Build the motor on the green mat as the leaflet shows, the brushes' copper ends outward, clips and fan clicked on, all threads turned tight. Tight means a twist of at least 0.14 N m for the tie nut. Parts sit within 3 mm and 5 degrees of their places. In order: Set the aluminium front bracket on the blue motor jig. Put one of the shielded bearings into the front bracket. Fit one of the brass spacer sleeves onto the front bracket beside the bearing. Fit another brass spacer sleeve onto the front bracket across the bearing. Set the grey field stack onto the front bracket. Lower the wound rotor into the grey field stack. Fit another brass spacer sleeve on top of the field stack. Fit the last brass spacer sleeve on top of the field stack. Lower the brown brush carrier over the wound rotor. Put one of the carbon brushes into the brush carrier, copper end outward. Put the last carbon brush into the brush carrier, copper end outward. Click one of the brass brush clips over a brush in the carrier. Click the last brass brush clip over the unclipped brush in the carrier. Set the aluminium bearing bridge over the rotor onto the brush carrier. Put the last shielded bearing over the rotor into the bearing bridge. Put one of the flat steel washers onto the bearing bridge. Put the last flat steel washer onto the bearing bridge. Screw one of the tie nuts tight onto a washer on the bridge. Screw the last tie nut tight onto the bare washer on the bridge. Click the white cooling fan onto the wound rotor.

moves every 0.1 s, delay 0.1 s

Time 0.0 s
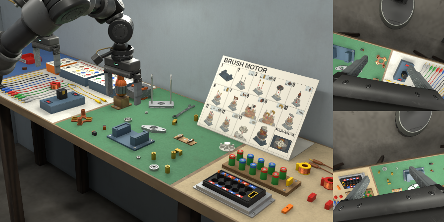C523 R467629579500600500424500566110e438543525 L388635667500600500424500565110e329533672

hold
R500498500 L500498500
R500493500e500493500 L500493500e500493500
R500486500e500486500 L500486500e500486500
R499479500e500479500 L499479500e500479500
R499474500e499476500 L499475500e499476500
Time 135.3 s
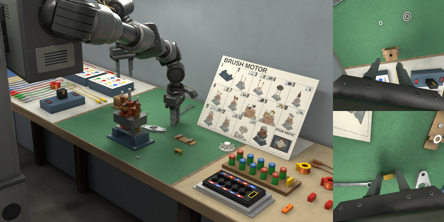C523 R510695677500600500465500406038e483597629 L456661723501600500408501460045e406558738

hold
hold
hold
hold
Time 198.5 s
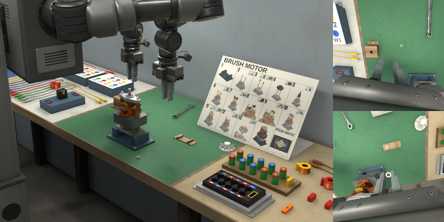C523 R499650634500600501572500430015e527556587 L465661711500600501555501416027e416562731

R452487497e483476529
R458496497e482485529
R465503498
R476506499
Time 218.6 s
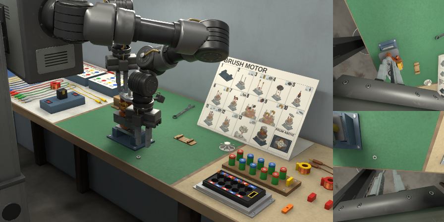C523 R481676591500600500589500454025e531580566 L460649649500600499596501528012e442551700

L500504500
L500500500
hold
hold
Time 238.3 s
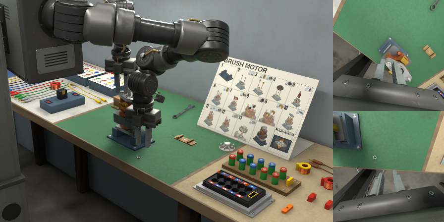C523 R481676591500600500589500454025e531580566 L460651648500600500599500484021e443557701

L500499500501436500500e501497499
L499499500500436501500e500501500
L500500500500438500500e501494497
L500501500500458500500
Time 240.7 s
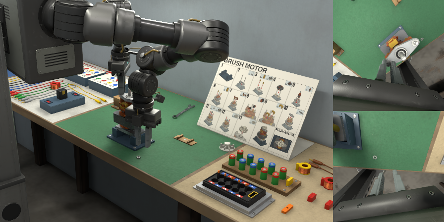C523 R481676591500600500589500454025e531580566 L460651649501600500476501403012e444543693

L500500499500564500500e500498499
L500500499500564500500
L500500499500564500500
L500500498500565500500e500501501
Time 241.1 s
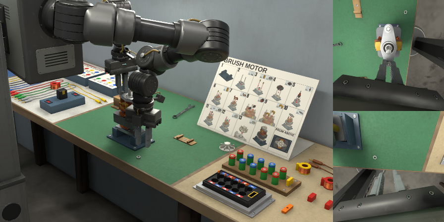C523 R481676592500600500589500454025e531580566 L460651649501600500410501455012e444541692

L500500498500564501497
L499500498499564501500
L499500498499565501500
L499500498499565500500
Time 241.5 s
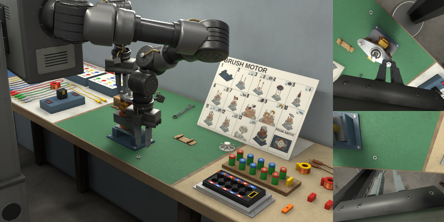C523 R481676592500600500589500454025e531580566 L460651649500600500408500540012e444540691

L499500499500561500500
L499500499500542500497
L499500499500519500500
hold
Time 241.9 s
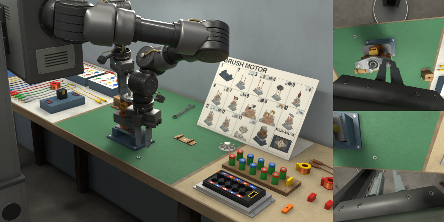C523 R481676591500600500589500454025e531580566 L460651649500600500453500588012e444537689

hold
L499500500500500500500
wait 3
L499500500500499500510
L499500499500499500509
hold
hold
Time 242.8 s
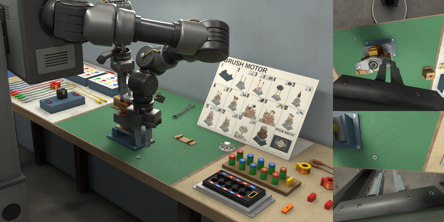C523 R481676591500600500589500454025e531580566 L460651649500600500457500590012e444537689

hold
hold
L500500500500499500500
L500500501500482500500
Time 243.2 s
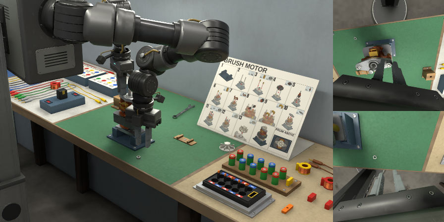C523 R481676591500600500589500454025e531580566 L459651648500600500457500590021e444537689

L500500501500459500500
L500499500500442500500
L500499500500437500500
L500500500500436500500e499508507
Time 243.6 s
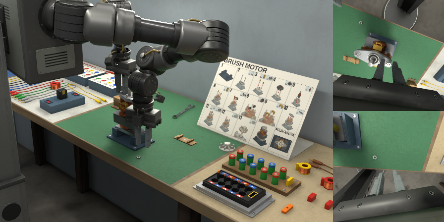C523 R481676591500600500589500454025e531580566 L460651649500600500421500562021e444539691

L500500500500436500500
L500500500500436500500
L500500500500436500500
L500500500500436500500
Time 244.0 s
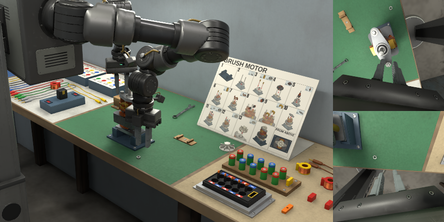C523 R481676591500600500589500454025e531580566 L460651649500600500405500469021e444543694

L500500500500436500500e500509504
L500500500500436500500
L499500500500436500500
L499500500500436500500
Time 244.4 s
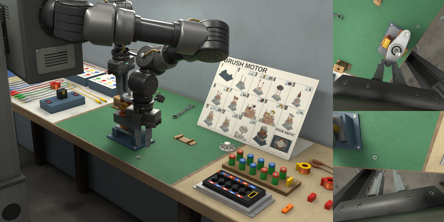C523 R481676591500600500589500454025e531580566 L460651649500600500462500407021e443547697

L500499500501436500500e500507503
L500500500501436500500
L500500499500436500500
L499500500500436500500
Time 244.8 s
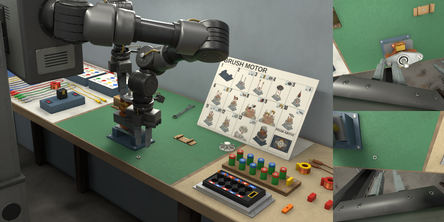C523 R481676591500600500589500454025e531580566 L460651649500600500537500407021e443551698

L500499500500436500500e499508504
L500500500500435500500
L500500500500436500500
L500500500500436500500e500501501
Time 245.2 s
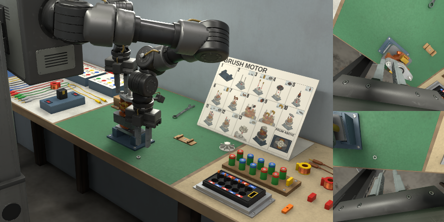C523 R481676591500600500589500454025e531580566 L460651649500600500595500469021e443555700

L500500500500436500500e501494497
L499500500500436500500
L499500500500437501500
L499500500500453501500
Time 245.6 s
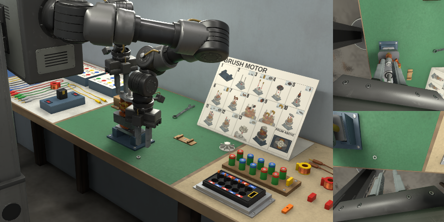C523 R481676591500600500589500454025e531580566 L459651648500600500579500561021e443555700

L500500500500476500500
hold
hold
L500499500500501500488
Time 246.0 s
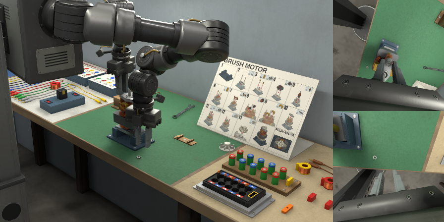C523 R481676591500600500589500454025e531580566 L459651649500600500556500583021e443558701

L500500500
hold
hold
hold
L499501499500517500496e501495497
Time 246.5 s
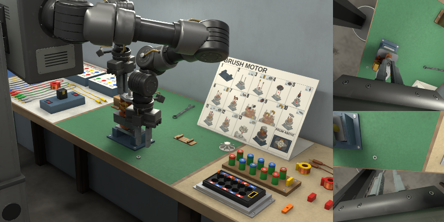C523 R481676591500600500589500454025e531580566 L460651649500600500556500583012e443558701

L499501499500541500500
L499501499500559500500
L499501499500564500500e501490497
L499501499500565500500
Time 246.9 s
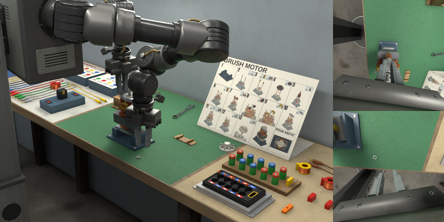C523 R481676591500600500589500454025e531580566 L460651649500600501586500551012e443555700

L499501499500565500500
L500501499500564500500e501490496
L500501499500564500500
L500501499500565500500
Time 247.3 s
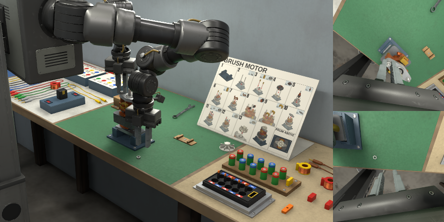C523 R481676591500600500589500454025e531580566 L460651649500600501594500466012e443551698

L500501499500564500500e501490494
L500501499500565500500
L500501499500565500500
L500501499500564500500
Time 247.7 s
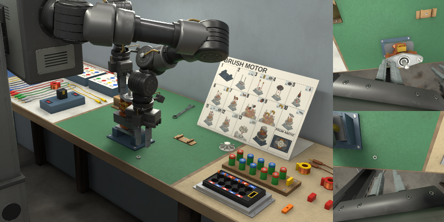C523 R481676591500600500589500454025e531580566 L460651649501600500544500410012e443547696

L500501499500564500500e501489493
L500501499500564500500
L500501499500564500500
L500501499500565500500
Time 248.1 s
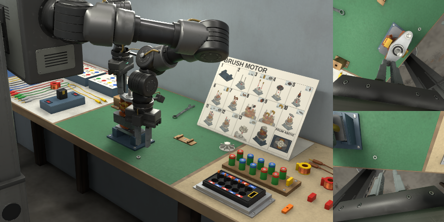C523 R481676591500600500589500454025e531580566 L460651649501600500450500413012e444543694

L500501499500565500500
L500501499500565500500e501500498
L500501499500564500500
L499501499500564500500
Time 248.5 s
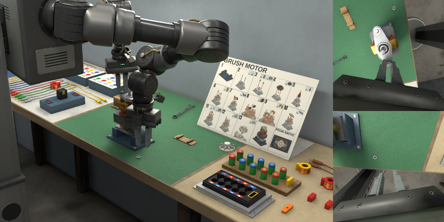C523 R481676591500600500589500454025e531580566 L460651649500600500401500484012e444541692

L499501499500564500500e500503502
L499501499500564500500
L499501499500564501500
L499501499500548501500
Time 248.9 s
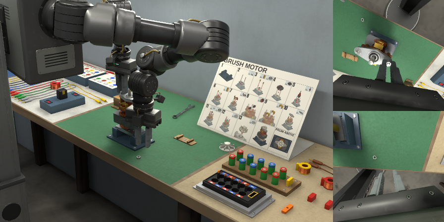C523 R481676591500600500589500454025e531580566 L460651649500600500423500564012e444541692

L499501499500524500500
L500500499500497500500
hold
hold
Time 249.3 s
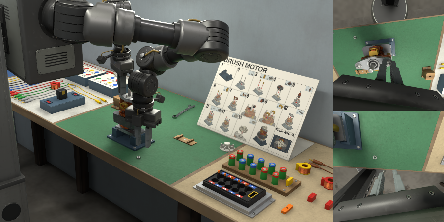C523 R481676591500600500589500454025e531580566 L460651649500600500454500589012e444539691

hold
hold
L500500500500508500500
L500500500500515500500
L500500500500514500500
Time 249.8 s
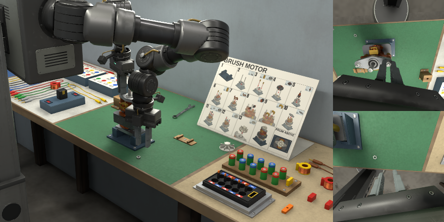C523 R481676591500600500589500454025e531580566 L460651649500600500452500588012e444540691

hold
L500500500500503500500
hold
hold
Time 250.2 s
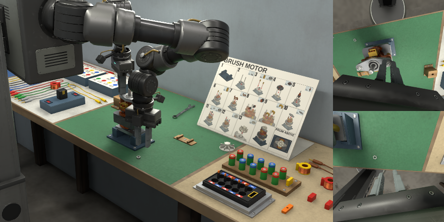C523 R481676591500600500589500454025e531580566 L460651649500600500462500593012e444539691

L500500500500501500510
hold
hold
hold
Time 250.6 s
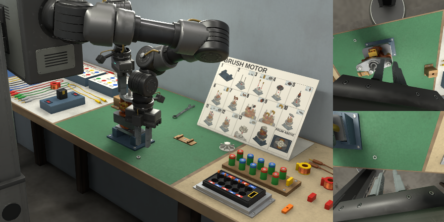C523 R481676591500600500589500454025e531580566 L460651649499600500463500593022e444539691

hold
L500499500
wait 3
R499501501 L499496500
R498503504 L499491500
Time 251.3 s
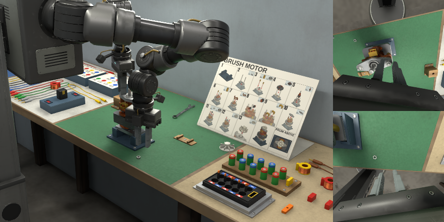C523 R481676591500600500589500454025e531580566 L460651649500600500463500593022e444539691

R496507509 L499485503500497500500
R494511514 L499482506500492500500
R493517520 L498483512500485500500
R491521524 L496486517500478500500
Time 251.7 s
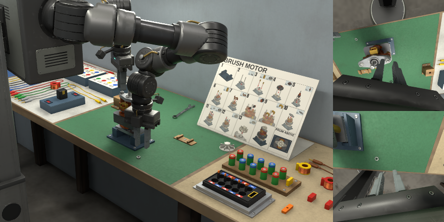C523 R480678593500600500589500454025e530582570 L460647649500600500461500592022e442535692

R491522523 L495491522500471500500
R492520520 L494495526500466500500e486496523
R496514513 L494498527500463500500e486498523
R498509506 L494497527500462500500
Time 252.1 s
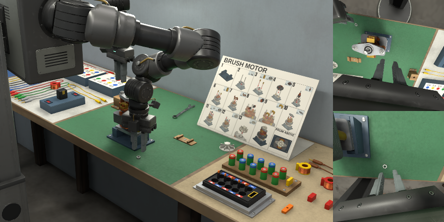C523 R477687603500600500589500454025e526589578 L458642658500600500429500571022e437532700

R499503502 L494497528500461500500
L494497528500461500500
L494498529500461500500
L494498529500462500500
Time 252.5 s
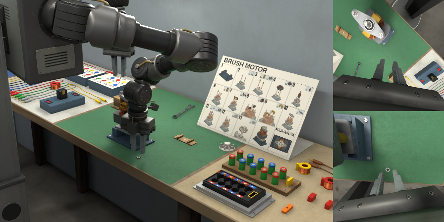C523 R476689605500600500589500454025e525591579 L456641667500600500405500532022e431533710

R500500500 L494497528501462500500e482499520
L494497528501462500500e482498518
L494497527501462500500e481499519
L494497528500462500500e480501519
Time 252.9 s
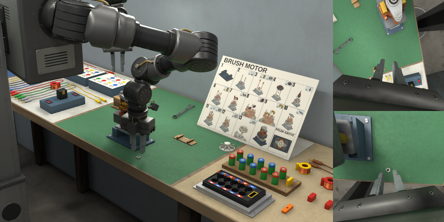C523 R476689605500600500589500454025e525591579 L453640680500600500404500473022e423533718

L494498528500462500500e480503519
L494500528500463500500e481503517
L494505525500466500500e484506515
L495508522500470500500
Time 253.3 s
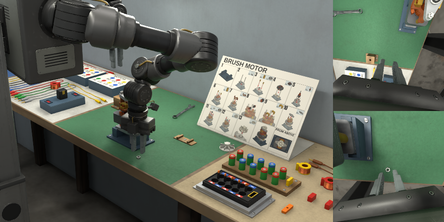C523 R476689605500600500589500454025e525591579 L451639691500600500430500429022e415534726

L497510516500476500500
L498509512501483500500
L498506507501491500500
L499502503500496500500
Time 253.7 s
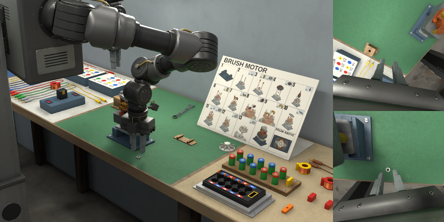C523 R476689605500600500589500454025e525591579 L449643698500600500458500409022e411537730

hold
hold
L500500500
hold
R500503501
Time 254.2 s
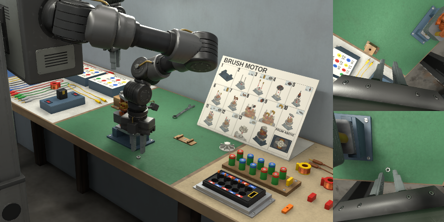C523 R476689605500600500589500454025e525591579 L449643699500600500461500408022e411538731

R500510503500501500500
R500515503500502500500
R500517501
R501513500
